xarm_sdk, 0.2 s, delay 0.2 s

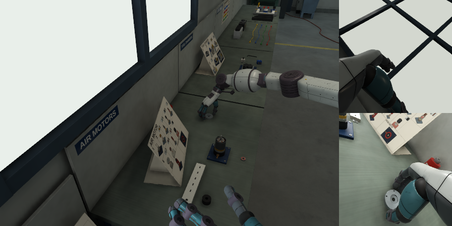R 805 -620 23, 0 -1 -100, 66 75 0, 67, tips 22 14 153, 34 102 155, 9 102 155. L 570 454 601, 79 -59 17, -50 -77 -39, 119, tips 21 14 152, 30 -130 154, 6 -130 154. Base. Camera 525 738 1003, 32 -75 -58, -93 -37 -2
right.set_servo_cartesian([805.2, -620.1, 22.9, -179.8, 0.2, 139.0])
right.set_gripper_position(479)
right.move_thumb(21.7, 14.2, 153.5)
right.move_index(33.8, 101.5, 154.5)
right.move_middle(9.0, 101.8, 154.5)
left.set_servo_cartesian([569.9, 454.3, 600.5, -66.0, -64.8, -148.9])
left.set_gripper_position(850)
left.move_thumb(21.4, 13.5, 151.9)
left.move_index(29.9, -129.6, 153.6)
left.move_middle(5.8, -130.1, 154.5)
base.move(0.0, 0.0, 0.0)

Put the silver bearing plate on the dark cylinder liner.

right.set_servo_cartesian([804.8, -620.8, 18.1, -179.7, 0.3, 138.9])
right.set_gripper_position(481)
right.move_thumb(21.7, 14.4, 153.5)
right.move_index(33.3, 101.6, 154.5)
right.move_middle(9.0, 102.3, 154.8)
left.set_servo_cartesian([570.0, 454.5, 600.9, -66.0, -64.7, -148.9])
base.move(0.0, -0.1, 0.0)
